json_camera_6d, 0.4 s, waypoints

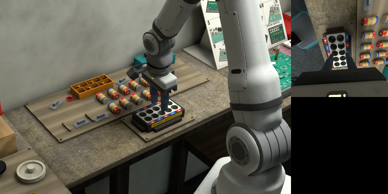R 42 18 1379, 2 77 64, -58 -51 63, 39. Camera 848, 5 -83 -56
{"arm": {"position": [0.042, 0.018, 1.379], "rotation": [-0.811, 0.388, -0.437, -0.584, -0.508, 0.633], "gripper": 0.039}}

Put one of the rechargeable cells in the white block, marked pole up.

{"arm": {"position": [0.036, 0.003, 1.390], "rotation": [-0.933, 0.288, -0.214, -0.358, -0.723, 0.591], "gripper": 0.032}}
